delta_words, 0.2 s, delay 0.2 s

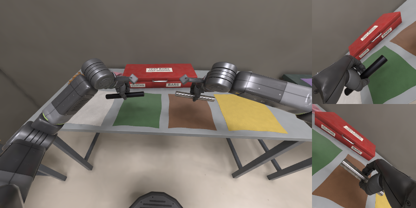R 181 372 421, 0 100 9, 6 -9 99, 14, tips 14 34 123, 22 62 125, 6 64 125, -10 43 56, -22 42 51. L -148 370 436, 1 100 9, -11 9 -99, 17, tips 15 -30 124, 20 -63 126, 4 -62 126, -13 -61 119, -27 -58 109. Base. Head 3 43. Camera 1403, 0 70 71, 100 0 0

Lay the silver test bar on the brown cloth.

R up 2 away 1 tipaway 0 close 14t504536481i498480492m499480490r500500500l501499501 L up 2 away 1 tipaway 0 close 15t500461481i500524490m500511495r501508497l500500499 B488477498
